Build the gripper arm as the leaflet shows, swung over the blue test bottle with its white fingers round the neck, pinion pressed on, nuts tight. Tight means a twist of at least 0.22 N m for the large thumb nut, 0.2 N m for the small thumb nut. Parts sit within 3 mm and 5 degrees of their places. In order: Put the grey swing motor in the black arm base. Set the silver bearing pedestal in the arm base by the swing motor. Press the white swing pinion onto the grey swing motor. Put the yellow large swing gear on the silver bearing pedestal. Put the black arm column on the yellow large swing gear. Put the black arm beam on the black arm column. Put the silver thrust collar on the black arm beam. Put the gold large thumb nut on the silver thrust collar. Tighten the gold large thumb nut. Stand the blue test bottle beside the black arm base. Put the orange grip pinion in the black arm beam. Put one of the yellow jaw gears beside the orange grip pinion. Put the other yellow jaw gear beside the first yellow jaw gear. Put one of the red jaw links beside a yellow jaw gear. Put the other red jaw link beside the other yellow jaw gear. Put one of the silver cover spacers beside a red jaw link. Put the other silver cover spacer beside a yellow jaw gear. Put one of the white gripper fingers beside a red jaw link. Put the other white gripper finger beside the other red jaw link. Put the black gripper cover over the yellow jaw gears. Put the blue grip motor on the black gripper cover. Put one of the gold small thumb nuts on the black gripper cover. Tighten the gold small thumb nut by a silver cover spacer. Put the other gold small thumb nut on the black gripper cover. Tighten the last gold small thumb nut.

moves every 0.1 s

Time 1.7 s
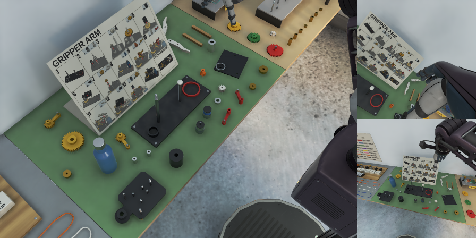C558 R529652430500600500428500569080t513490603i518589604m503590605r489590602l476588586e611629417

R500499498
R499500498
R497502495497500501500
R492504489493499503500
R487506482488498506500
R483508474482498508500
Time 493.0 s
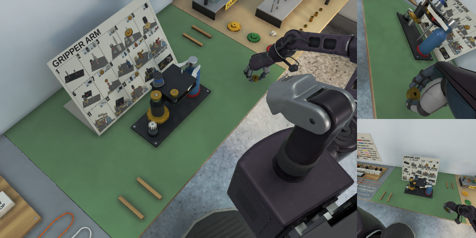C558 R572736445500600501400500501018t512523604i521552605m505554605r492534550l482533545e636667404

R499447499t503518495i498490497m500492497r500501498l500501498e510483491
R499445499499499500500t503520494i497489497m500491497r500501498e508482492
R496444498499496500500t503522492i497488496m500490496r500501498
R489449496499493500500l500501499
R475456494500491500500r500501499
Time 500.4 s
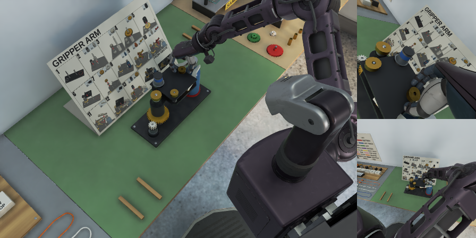C558 R506709431498600495403499525032t512517604i520562606m506562605r492534555l482533549e581629410

R499483499500497500500
R499475499500495500500
R500471499500494500500
R500472498500494500500
R500477498500496500500
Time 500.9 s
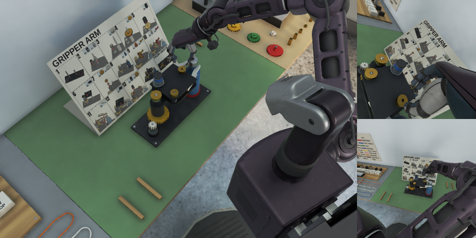C558 R506696431498600495401499516032t512517604i520562606m506562605r492534555l483533550e587628410

R499487499500498500500
R499496499
hold
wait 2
R498499497500499501500
R495497495500498503500
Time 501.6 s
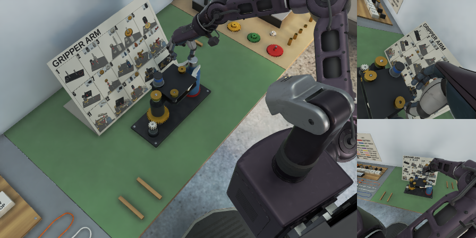C558 R505694431498600495401499515032t512517604i520562606m506562605r492534555l483533550e588628410

R491495493499496505500e499500500
R487493491499495507500e498500500
R482490489499494510500e498503502
R480487487499494513500e499504503
R478484488500494515500e499505503
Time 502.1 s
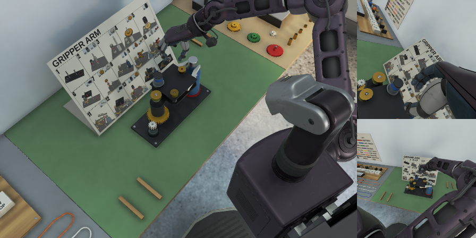C558 R497690426483598492402483506032t512517604i520562606m506562605r492534555l483533550e587628411

R476482489501495517500e498506503
R474479491502496518500e498507503
R475478494503498518500e498508504
R476478498504501517500e498508504
R479479503505504516500e498508504
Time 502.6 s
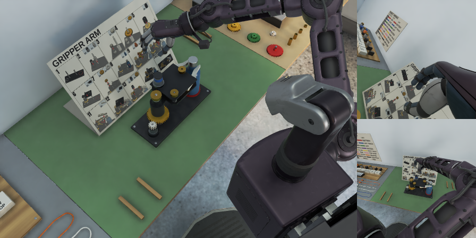C558 R483679423454589495411454499032t512517604i520562606m506562605r492534555l483533550e585631412

R481482506506506513500e498509504
R485486508506508509500e498509504
R489491509505509506500e498509504
R492497508505509502500e498509504
R496503506504508497500e498510504
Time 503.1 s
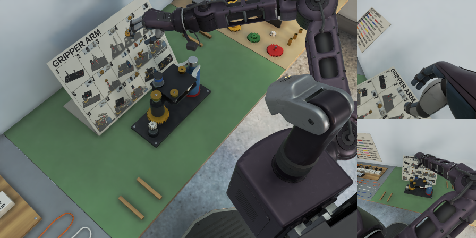C558 R476672428442581511420441506032t512517604i520562606m506562605r492534555l483533550e584635414

R500510502503506492500e498510504
R502513498502503489500e498510504
R505515495500500488500e499510504
R510518495499498486500e501510504
R517520499498497484500e504511504
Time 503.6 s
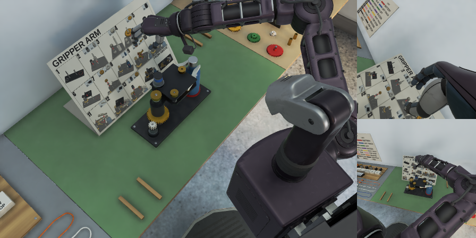C558 R479680429460590515410458509032t512517604i520562606m506562605r492534555l483533550e583641416

R525521504497496482500e508514505
R532522507495495481500e511516505
R535520507494494482500e512517505
R534517505494493485500
R530513501493492488500
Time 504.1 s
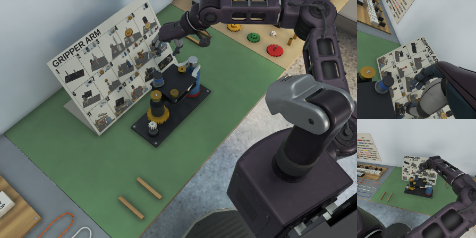C558 R496691432488599503401488502032t512517604i520562606m506562605r492534555l483533550e589649418

R525508498494492491500
R519505498495494494500
R512503498496496496500
R506501498498497497500
hold
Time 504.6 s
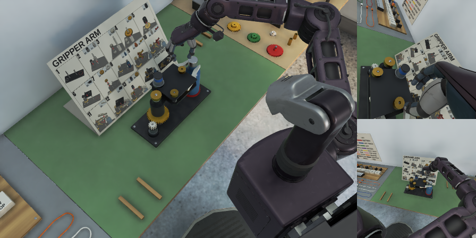C558 R506694431499600494400499492032t512517604i520562606m506562605r492534555l483533550e593652419

hold
hold
R500504499501494500500t500502500i500498500m500498500
R500509500501487500500t501505499i500496499m499498499
R499512500502480500500t500501500i500499500m499500500
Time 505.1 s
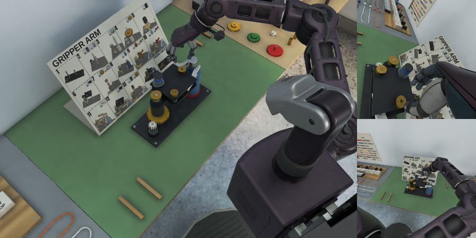C558 R506696431500600495402499482029t512518604i520560605m506560605r492534555l483533550e591654419

R499511499502476501500t501505499i500497499m500498499
R499511498502474501500t500498500i500501500m500501500
R500511499502473501500t500504500i500497500m500498500
R500512499502474500500t500498501i500501501m500500501e479507499
R499512499502476500500i500501500e478501498
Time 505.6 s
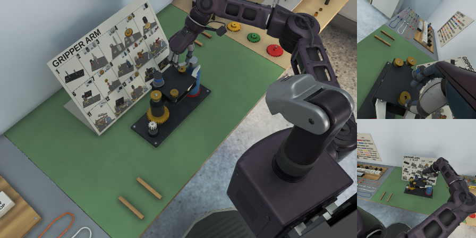C558 R506703431500600498420499440025t513521604i520558605m505559605r492534555l483533550e582661420

R499511498502481501500e484499498
R500512498501487501500e490498498
R500512499501493500500
R500511499
R500507499
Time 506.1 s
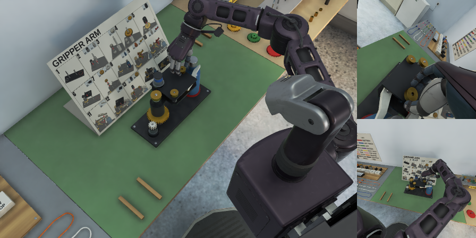C558 R506709431499600500435500424028t513519605i520560605m505560606r492534555l483533550e576662419

hold
hold
hold
R499500499500503500500t500506500i500496500m500494500
R499500499500507500500
R500499499500513500500t500506500i500496500m500494500
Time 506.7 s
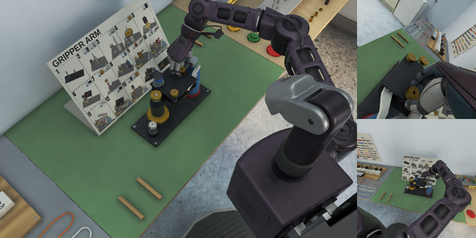C558 R506710431500600500431500427021t513522605i520557605m505556606r492534555l483533550e578662420

R500499498500520500500t500500499i500495500m500499499
R500499498500532500500t501504499i500499500m500498499e526488502
R500499499501541500500t502509498i499498499m500495498r500500499l500500499
R500499499501544500500t502515496i499496498m500493497r500500497l500500498
R500499498500543501500t502515496i499494498m500492497e514466494
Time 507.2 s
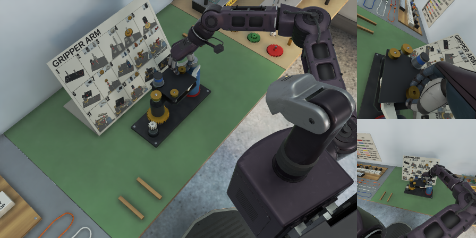C558 R506710431501600501402501479019t512523604i520556605m505555605r492534554l482533549e590655420

R499499498500540501500l500500498
R499498498500537501500r500500498l500500498
R499499498499535500500t503514496r500500498e491474492
R500499497499537499500r500500498l501500498e495497499
R499499498500544499500e492509503
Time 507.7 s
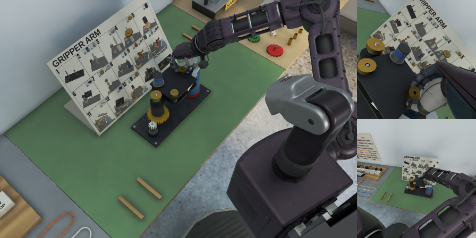C558 R506710431501600500411501547018t511524604i520556605m506555605r492533551l482533546e588640416

R499499499501550500500r500500498l500501498
R499498499501553500500
R498499499501554500500e458492492
R498499499501554499500t503514496r499501499l500501499e449481483
R499499499501552499500e448480478
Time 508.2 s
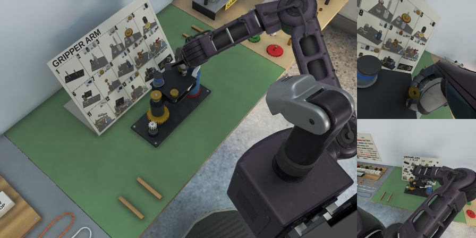C558 R506710431500600500486500599018t512524604i520555605m506554605r492534549l482534544e571638413

R499498499500546499500e455487479
R499498499500534499500e467493483
R499499499500517499500t504514496r500501499l500500499
hold
R499498499500501500500
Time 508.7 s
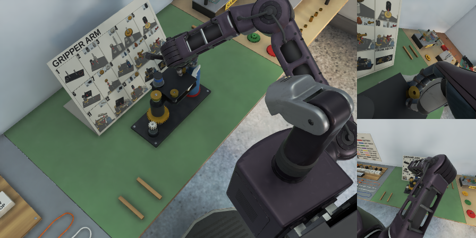C558 R506710431500600500534500594018t513523604i520555605m506554605r491535548l482535543e558634406

hold
hold
R499499499500497499500t502509498i499497499m499496499r500501500
R499499499500491499500t500502500i500499500m500499500r500501500
R499499499500482500500t500498500i500502500m500502500r500499500e512494503
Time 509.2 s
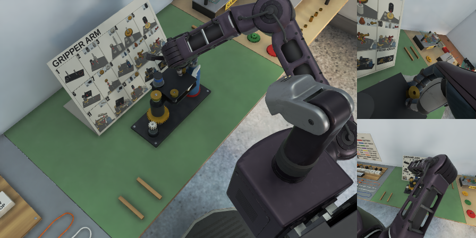C558 R506710431501600500529500596019t513523605i520556605m505555605r492536547l482535543e559634407

R499499499500472500500t500497500i500504500m501504500r500499500
R499499499500460500500e534500512
R500500498499451500500i500501500e548514521
R501500499500447500500t500499500i500499500m500501500r500500501l500500501
R501499500500447501500i500499500l501498502
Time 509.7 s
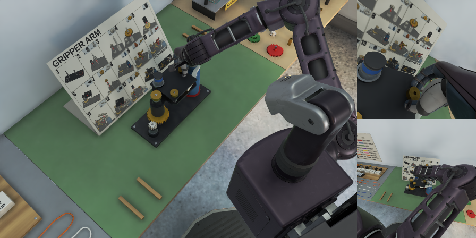C558 R506710431501600500455500589026t513520605i520559605m506559606r492535548l482535543e577636414

R500499498500450501500r500499505l500499504e539517510
R500500498500454500500l500499503e530519508
R500500500500458500500m499500500
R499499501500461501500i500501501r500500502l500500501
R499499500500462501500r500500502l500500501e511530508
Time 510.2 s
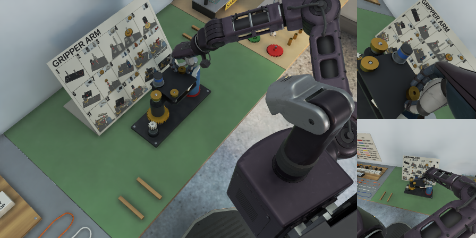C558 R506710431500600501404500527026t513519605i520559605m505559606r492534553l482533547e591644417

R500500499500461500500
R500500500500458500500r500500502l501500501
R499500499500456500500l501500501
R499500498499458500500l500500501
R499500498500465501500l500500501
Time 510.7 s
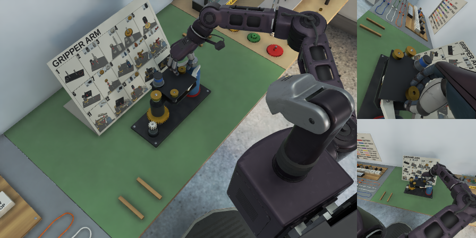C558 R506710431500600500411500454027t513519605i520559606m505559606r492534555l482533548e586661420

R500499498500480501500l500500501
hold
Rl500500501
hold
R499500499501501500500t500506500i500493500m500494500
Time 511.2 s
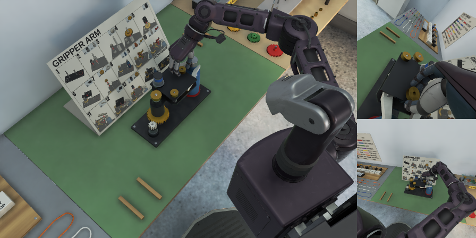C558 R506710431499600500421499439027t513519605i520559606m505559606r492534555l482533550e583663420

R499500499501503500500e502494500
R500500499500507499500t500506500i500492500m500494500e505495500
R500499499500514499500t500503499i499496499m500499499
R500500499500521500500t501509498i499495498m500496498r500500499l501500499
R500500499501531500500t502514496i498493497m500494497r500500497l501500498e521485499
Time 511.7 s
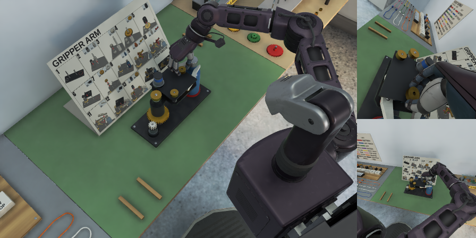C558 R506710431500600500410500456020t512522605i521554606m505555606r492534555l482533550e587661420

R500499499501538500500t503516495i498492497m500493497
R500499499500539501500l500500498e511467495
R499499499500538501500t503514496r500500498l500500498
R500499498500538500500r500500498
R500499498499537500500r500500498l500500498e493479494
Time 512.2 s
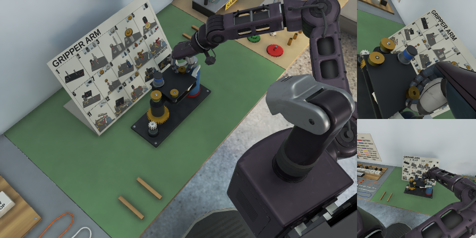C558 R506710431500600501403500524019t512523604i520555606m505555605r492533551l482533546e591644417

R499499498499538500500e496502501
R500499499500542500500r500500498l500501498
R500499499500547500500
R499499499500550500500
R499499499500551499500r500501499l500501499e460490492
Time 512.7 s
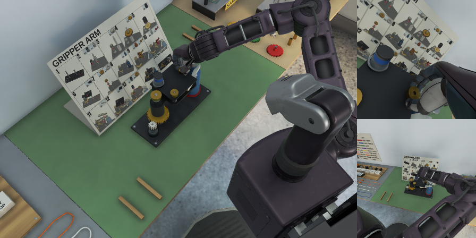C558 R506710431500600500448500586019t513523604i520554605m505555605r492533549l482534544e582644417

R499499498500551499500e450476482
R499499499501550499500e448473476
R500499499501544499500e455481477
R500499499500537499500r500501499l500500499e464490481
R500499498500522500500
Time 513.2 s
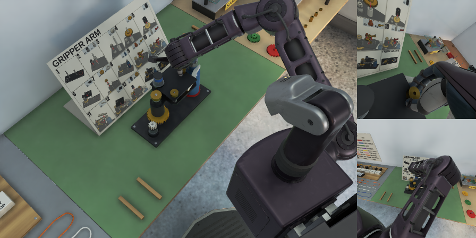C558 R506710431500600500528500596019t513523605i520554605m505555605r492535548l482535543e559634407

R500498498500509500500
hold
Rr499501499
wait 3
R500498499
hold
hold
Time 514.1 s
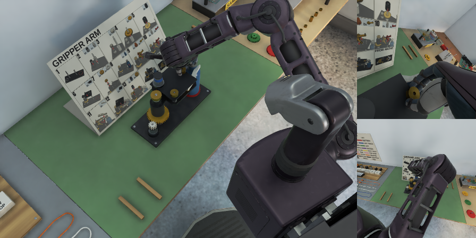C558 R506710431500600500535500594019t513523605i520554605m505555605r491536547l481535542e557634406

R500498498500496500500t501508498i500496499m500496499
R500498498500491500500t500501500i500499500m500499500
R500498499500481500500t500498500i500502500m500502500
R500498499500471500500t500496500i499503500m500504500
R500499498500460500500
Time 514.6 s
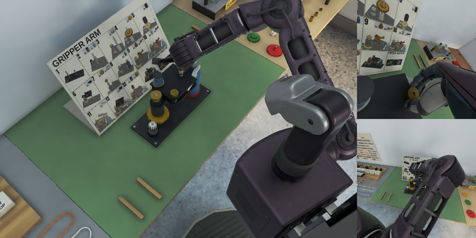C558 R506709431501600500502500600025t513520605i520557606m505558606r491536547l481535542e563633408

R500500498500451500500i500503500m500502500e546512519
R501500499500447500500t500500499r500500501l500499501
R501500500500447501500t500501500r500498505l501498504
R500500499500450501500r500499504l500499503
R500500498500455500500r500498504l501499505
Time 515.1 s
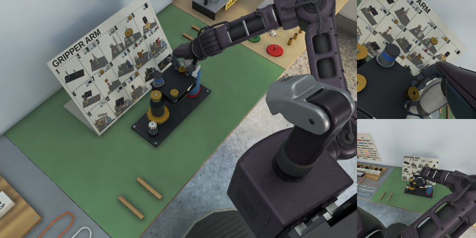C558 R506710431501600501421500561027t513519605i520559606m505559605r491534551l482533546e585638415

R500500499500458500500r500499504
R499499500499462501500r500499504l501499503e517525508
R499499501499463501500r500501503
R500501500500461500500r500500501l500500501
R500500499500458500500r500500501
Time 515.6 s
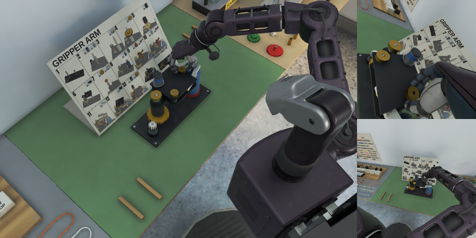C558 R506710431501600501400501493026t513520605i520559606m505559605r491534555l482533549e592651419

R499500498500456501500
R499500498500458501500
R500500499500464501500
R500499499500479500500
hold
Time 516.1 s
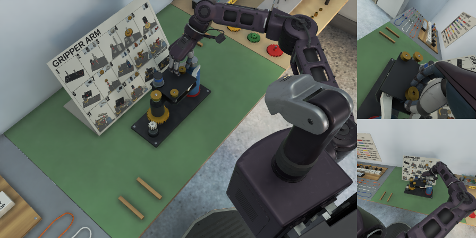C558 R506709431499600499421499439026t513520605i520559606m505559605r491533556l482533550e583663420

R500500498
hold
Rt500505500i500494500m500494500
R499499499501503500500
R499499499501507500500t500505500i500493500m500494500
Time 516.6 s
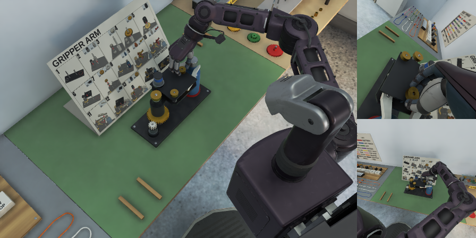C558 R506710431500600500419500441021t513522605i520555606m505556606r491533556l482533550e583663420

R500499499500513500500t500502499i500498499m500498499e512494500
R500500499500520500500t500507498i499496499m500496498r500500499
R500500499500530500500t501512496i499494498m500494497r500500498l500500498
R500499499500538500500t502515496i498493498m500493497r500500497l501500498e521476497
R500499499500539500500
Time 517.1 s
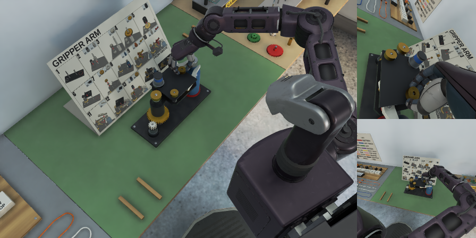C558 R506710431500600500401500488018t512524604i520554606m506555605r491533553l482533548e591656420

R500499499500538500500i498493498r500500498l501501498e502460492
R500499499500538500500r500500498
R500499498500537500500r500500498l500500498e494478494
R500499498500538500500e497503501
R500499499500541500500t503513496m499492497r500500498l500500498
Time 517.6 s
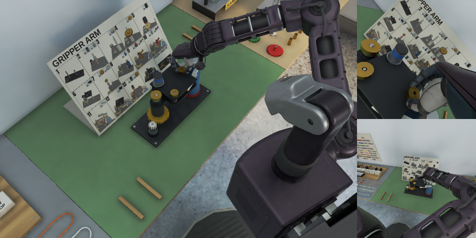C558 R506710431500600500416500554018t512524604i520555606m506556605r492533551l482533546e590643417

R500499500500547500500
R499499499500550500500
R499499499500550500500i499491497r500501498l500501499e462491493
R499499499500550500500e452478484
R500499499501549499500e448473477
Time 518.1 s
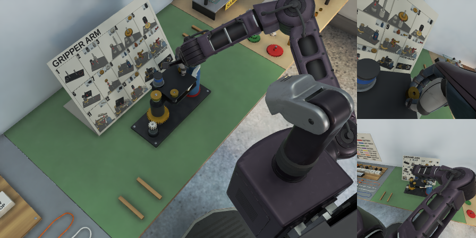C558 R506710431500600499490501599018t513523604i520554605m505554605r492534548l482534544e573639414

R500499498501545499500e454481477
R500499498500538500500i499493498m500495498r500501499l500501499e463490481
R500498498500523500500
hold
hold
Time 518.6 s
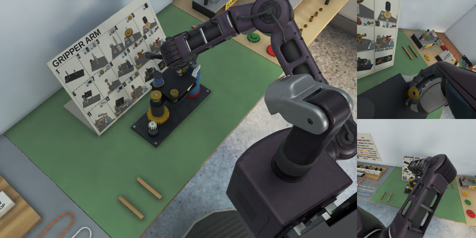C558 R506710431500600500535500594018t513523604i521554605m505554605r492535547l482535543e558634406

R500499499500496500500t502511497i498494498r500501500
R500499499500491500500t501505499i499497499m500498499
R500498499500482500500t500499500i500501500m500501500r500499500
R500499499500472500500t499497500i501503500m500503500r500499500e520494505
R500499499500460500500t499497500i500503500m500504500
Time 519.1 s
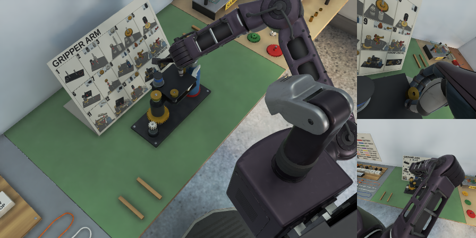C558 R506710431501600500502500600023t513521604i521556605m505557605r492535547l482535543e563632408

R500500498500450500500i500502500e547513520
R500499498500446501500i500502500e554522523
R501500500500446501500r500500502l500499501
R501500500500450500500i499501500r500499505l500498504
R500500498500454500500r500499504l500499503
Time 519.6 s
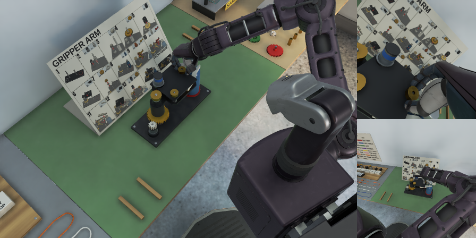C558 R506710431501600501420501561027t513519604i520559605m505559605r492534550l481534545e585639415

R499499498500457501500l501499505
R499499500500460501500r500500502e516524507
R499499501499463501500l501499503
R500500500499461500500r500500502
R500500499500457500500r500500502l500500501
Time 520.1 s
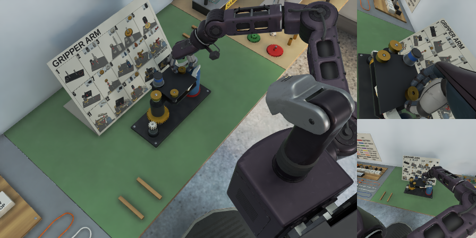C558 R506709431501600500400501491027t513519604i520559605m505559605r492534554l482533549e592651419

R499500498500456501500
R499500498500458501500r500500502
R500500499500466501500
R500500498500481500500
hold
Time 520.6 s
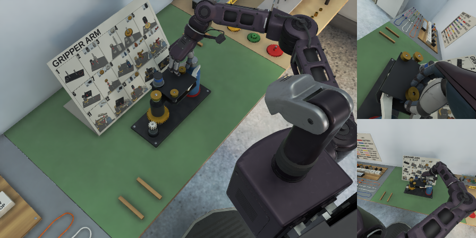C558 R506710431499600500421499439027t513519604i520559605m505559605r492534556l482533550e583663420

R500499499501499500500
hold
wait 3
R499500499
R499501499
hold
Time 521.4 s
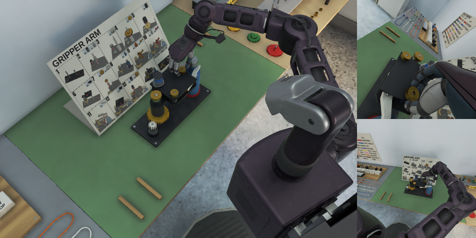C558 R506710431499600500421499439027t513519604i520559605m505559605r492534556l482533550e583663420

hold
R500499499500503500500t500502500i500498500m500498500
R500499499500506500500t500505500i500495500m500495500
R500499499500512500500i500495500e508493501
R500499499500519499500t500505500i500495500m500495500
